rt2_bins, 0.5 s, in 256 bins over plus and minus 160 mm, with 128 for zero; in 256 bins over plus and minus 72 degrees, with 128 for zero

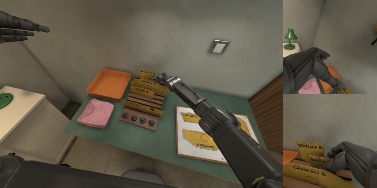R 721 -13 984, 25 63 -74, 96 -28 8, 7, tips 12 29 104, 20 48 106, 5 48 105, -8 34 55, -18 33 50. L 403 326 1435, 77 -45 -46, -45 -89 11, 81, tips 13 10 103, 18 -89 104, 3 -89 105, -11 -90 102, -24 -88 86. Base. Camera 128 13 1559, 61 9 -79, 15 -99 0

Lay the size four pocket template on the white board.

0 127 128 129 128 128 128 255 129 132 127 128 122 127 128 124 127 128 128 128 128 128 128 128 128 128 128 128 128 0 128 128 128 128 128 128 128 128 128 128 128 128 128 128 128 128 128 128
